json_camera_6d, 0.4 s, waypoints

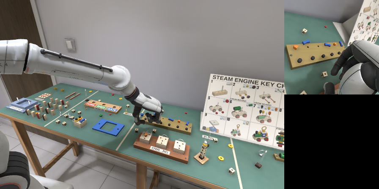R 26 144 734, -1 90 44, 94 -14 30, 9, tips 25 45 155, 25 89 157, 9 61 105, -14 57 94, -31 56 83. Camera 530, 2 -89 -45
{"arm": {"position": [0.026, 0.144, 0.734], "rotation": [-0.329, -0.424, 0.844, 0.944, -0.136, 0.299], "gripper": 0.009, "thumb": [0.025, 0.045, 0.155], "index": [0.025, 0.089, 0.157], "middle": [0.009, 0.061, 0.105], "ring": [-0.014, 0.057, 0.094], "little": [-0.031, 0.056, 0.083]}}

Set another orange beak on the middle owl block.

{"arm": {"position": [0.033, 0.124, 0.772], "rotation": [-0.720, -0.325, 0.613, 0.694, -0.320, 0.645], "gripper": 0.009, "thumb": [0.025, 0.045, 0.155], "index": [0.025, 0.089, 0.157], "middle": [0.009, 0.062, 0.105], "ring": [-0.014, 0.057, 0.093], "little": [-0.030, 0.055, 0.084]}}
